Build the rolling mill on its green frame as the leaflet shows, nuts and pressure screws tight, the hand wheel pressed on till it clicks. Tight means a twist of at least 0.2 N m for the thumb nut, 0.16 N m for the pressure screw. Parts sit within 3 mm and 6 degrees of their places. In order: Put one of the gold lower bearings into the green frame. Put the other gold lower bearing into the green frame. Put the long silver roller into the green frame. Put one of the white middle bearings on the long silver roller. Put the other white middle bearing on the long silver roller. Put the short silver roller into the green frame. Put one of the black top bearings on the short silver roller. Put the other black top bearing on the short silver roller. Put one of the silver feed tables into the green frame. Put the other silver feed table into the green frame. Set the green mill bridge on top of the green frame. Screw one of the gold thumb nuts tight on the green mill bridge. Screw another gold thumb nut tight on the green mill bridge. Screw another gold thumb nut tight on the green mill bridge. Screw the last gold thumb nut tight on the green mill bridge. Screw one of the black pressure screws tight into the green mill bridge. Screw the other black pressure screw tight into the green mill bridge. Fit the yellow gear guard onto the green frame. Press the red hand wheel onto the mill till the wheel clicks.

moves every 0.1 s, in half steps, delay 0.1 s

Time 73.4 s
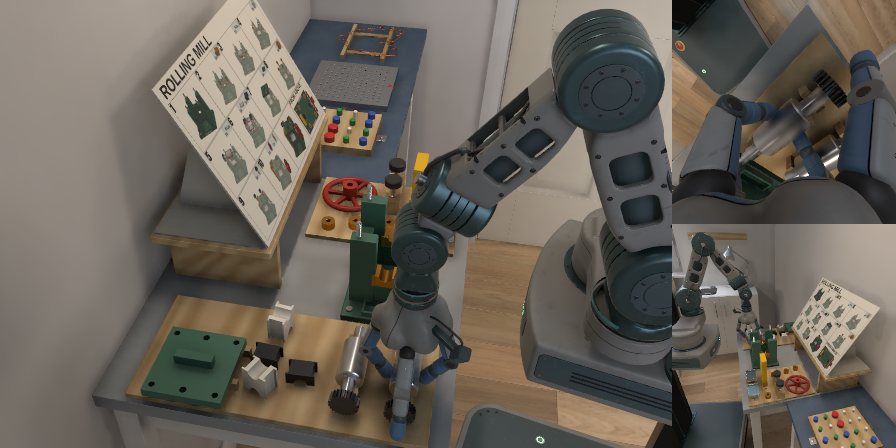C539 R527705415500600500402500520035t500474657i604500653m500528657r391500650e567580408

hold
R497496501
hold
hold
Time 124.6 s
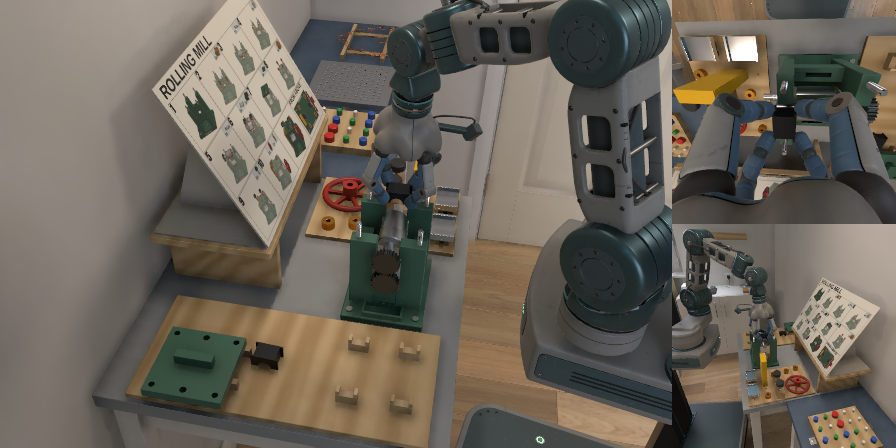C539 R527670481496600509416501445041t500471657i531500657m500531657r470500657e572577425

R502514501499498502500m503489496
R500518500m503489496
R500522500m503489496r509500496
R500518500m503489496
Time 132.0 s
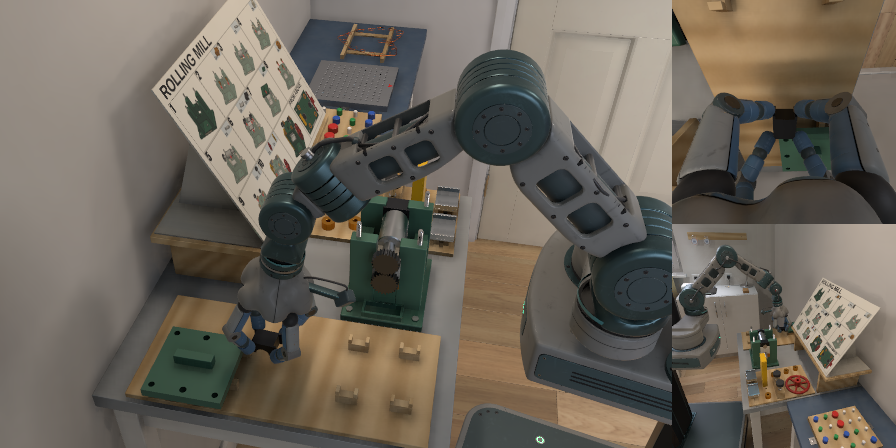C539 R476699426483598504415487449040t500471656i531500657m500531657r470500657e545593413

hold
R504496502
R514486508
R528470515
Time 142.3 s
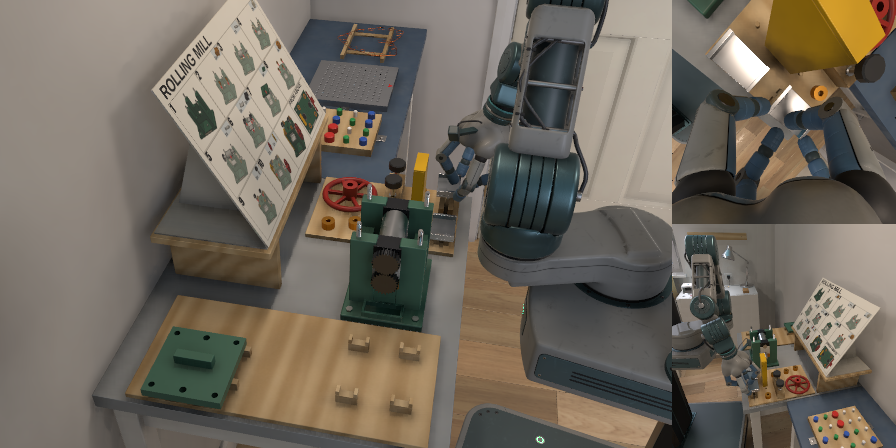C539 R561695521471596506518499598058t500464657i514500649m500541658r487500649e574581469

R486398472510460493500
R483386464512444492500
R478386457516430490500
R472390450517418488500
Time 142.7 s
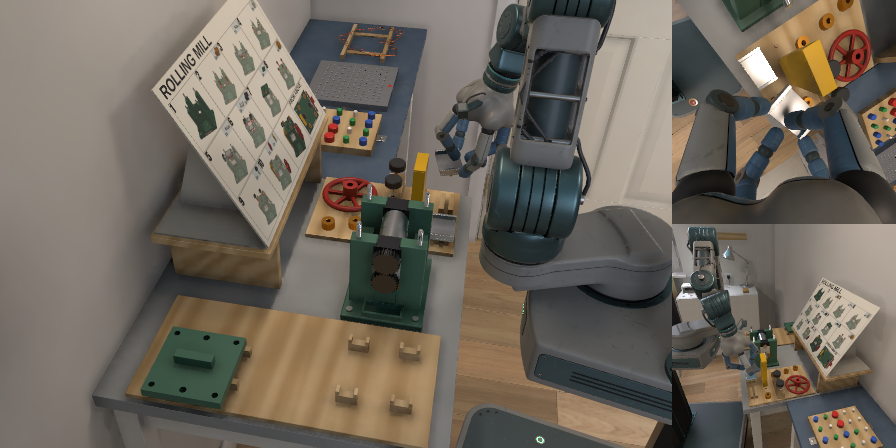C539 R558675515474597505489492599058t500464657i514500649m500541658r487500649e570575452

R466398445517410488500
R462412443517404488500e506498428
R457426441515402487500
R453444439513402486500
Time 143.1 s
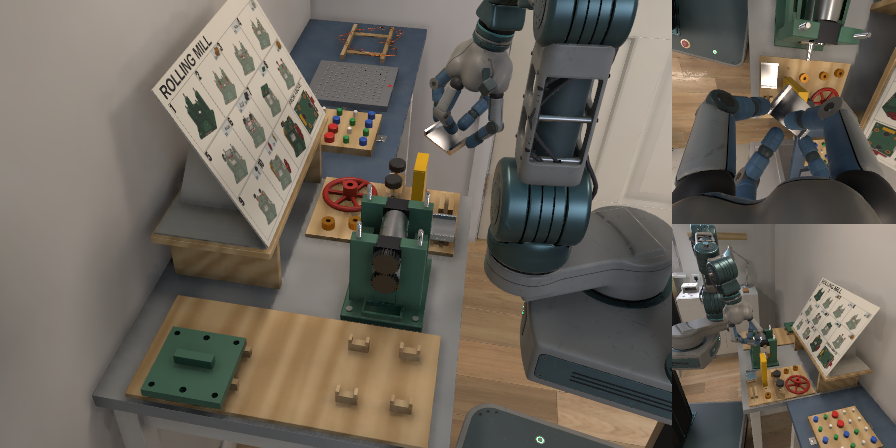C539 R551654504481598504432484571058t500464657i514500649m500541658r487500649e568573433

R447460443512402488500
R442476443509402489500
R440490442508402488500
R437508445505402489500
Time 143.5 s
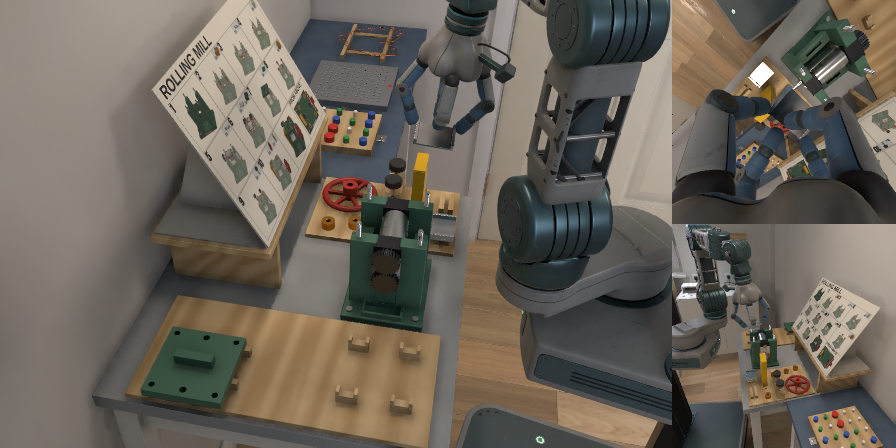C539 R541644492488599502401488507058t500464657i514500649m500541658r487500649e571573423

R433524450504402491500
R428538454504402491500
R424552459501402492500
R420568464499410493500
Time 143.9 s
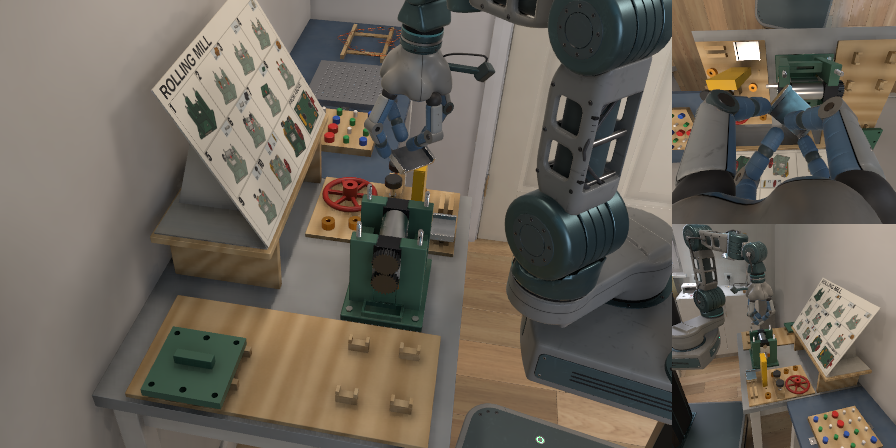C539 R527649481496600499421496439058t500464657i514500649m500541658r487500649e571573423

R418580472499420493500
R428582479499438488500
R440576486497458483500e423532535
R462558496494478480500e425536534
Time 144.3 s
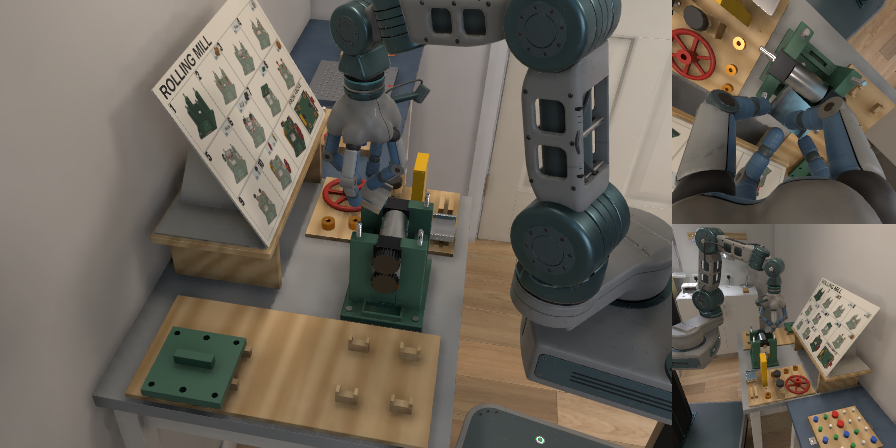C539 R512662475503600498463499407058t500464657i514500649m500541658r487500649e559576431

R481540498494492475500
R493530501494498473500
R495528502494500473500
R495530502494500473500
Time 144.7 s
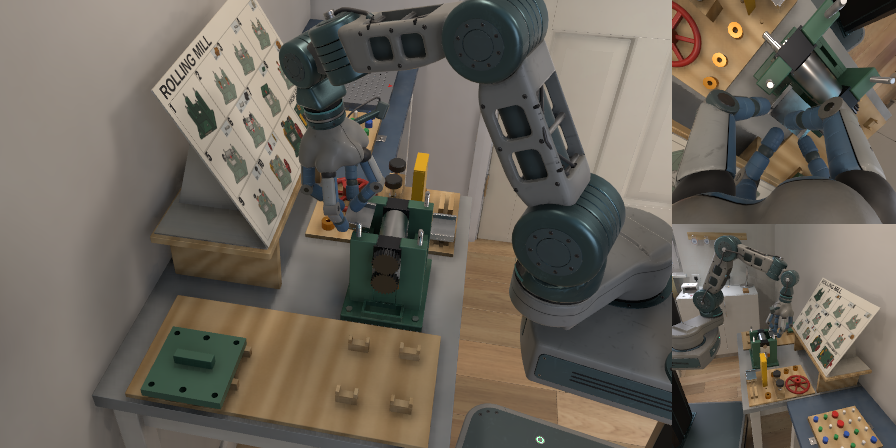C539 R506674474523597494478499403058t500464657i514500649m500541658r487500649e544583438

R497530501494500473500
R500528500495500476500
R502524501497500481500
R502516501499500488500t500516495m500471489
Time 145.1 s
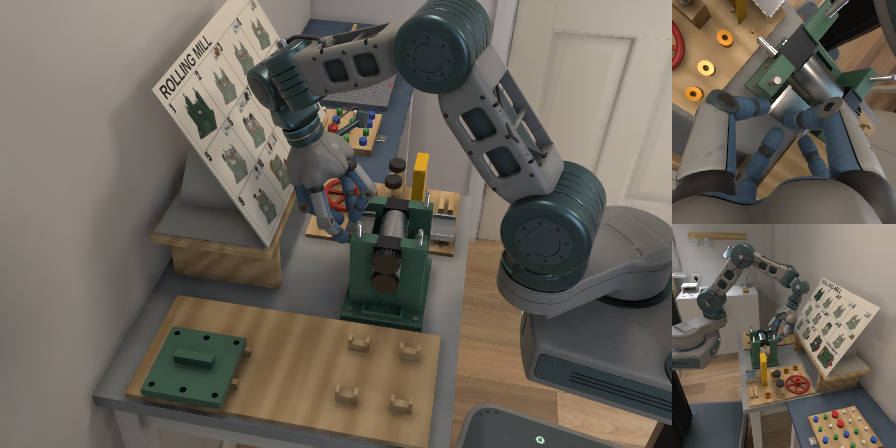C539 R505680474541591490478500403058t500464657i514500649m500541658r487500649e531590444

hold
hold
hold
R500504500499498488500
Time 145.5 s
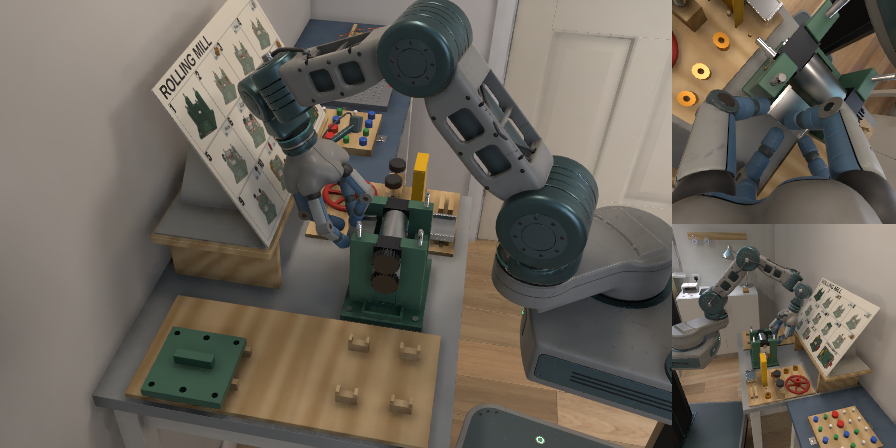C539 R506682474545589490478500403058t500464657i514500649m500541657r487500649e528592446

R498510499496498480500
R498514499496498485500
hold
R503502497501500498500
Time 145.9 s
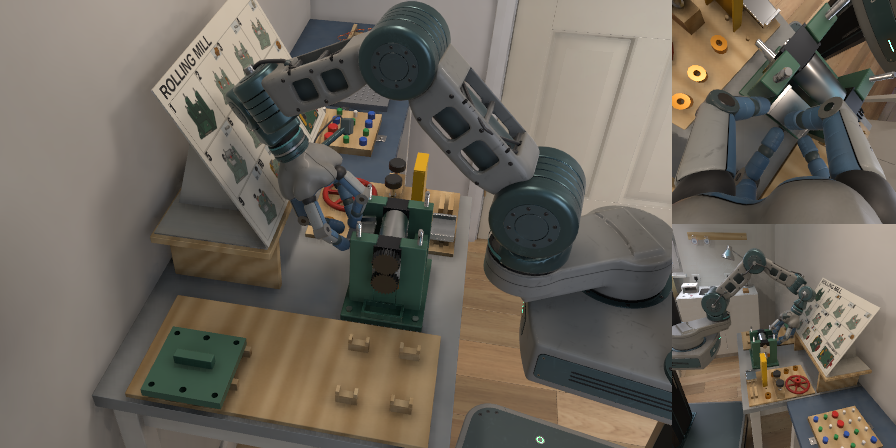C539 R505684474553584488479500402058t500464657i514500649m500541657r487500649e522595450

R503504499
R502506501
hold
R503502499
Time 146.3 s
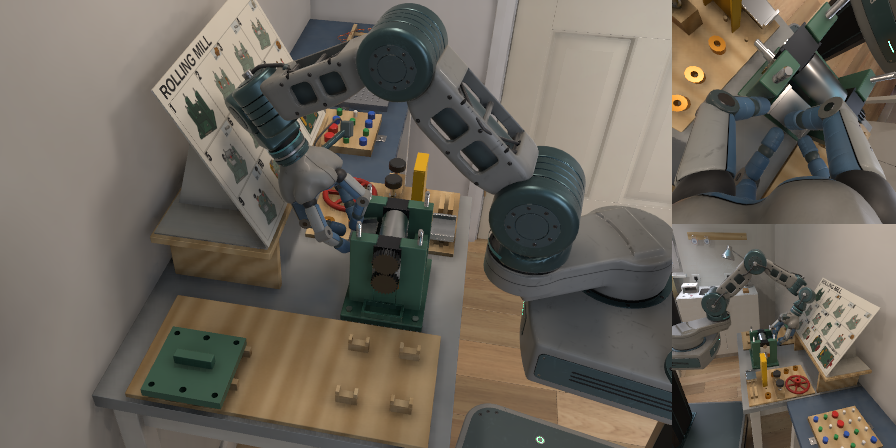C539 R506685473554583489479501402058t500464657i514500649m500541657r487500649e521595450

hold
R502502501
hold
hold
hold
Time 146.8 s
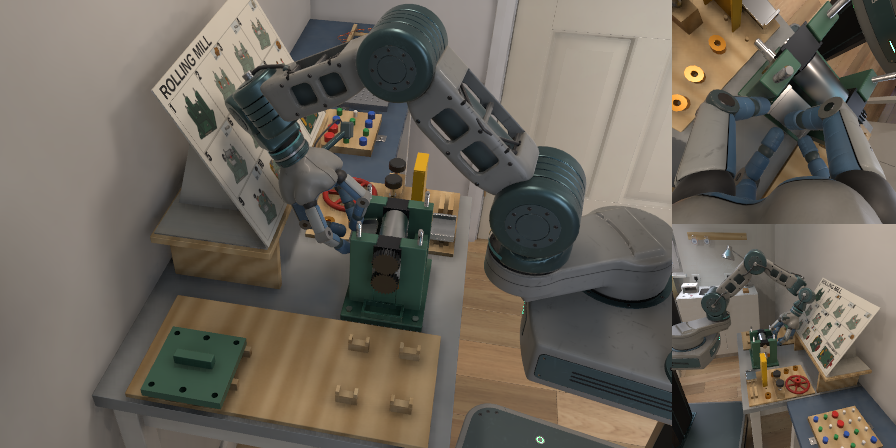C539 R506685473554583489479501402058t500464657i514500649m500541657r487500649e521595450

R500494500
R500486500
R497484501
R495486502
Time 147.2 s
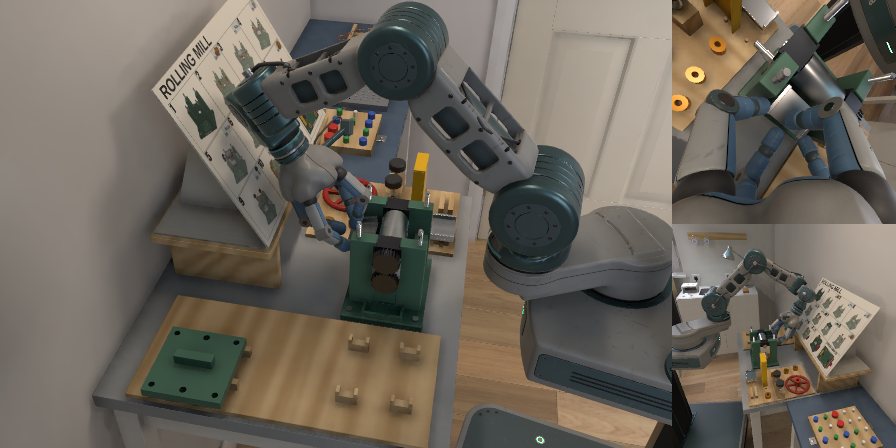C539 R506684473554583489479501402058t500464657i514500649m500541657r487500649e522595450

R495490502
hold
hold
hold
R503506499499500502500
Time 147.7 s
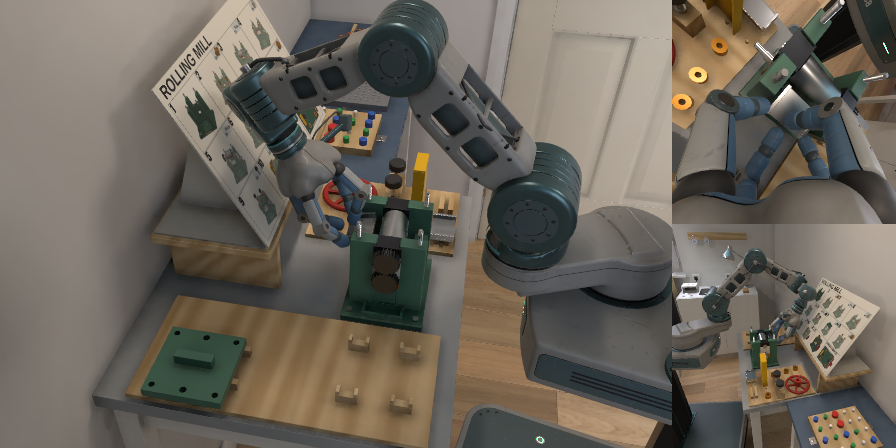C539 R505682474554583489479501402058t500464657i514500649m500541657r487500649e522594450

R505512498498500504500
R503512497
R501508498
R502504501
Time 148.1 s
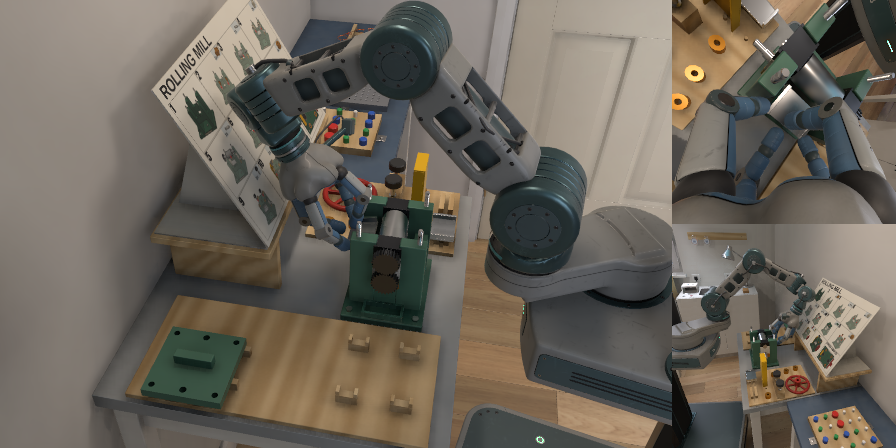C539 R506684473553584488479500402058t500464657i514500649m500541657r487500649e522594449

R504502500
R503502499
R502504501
R502504501
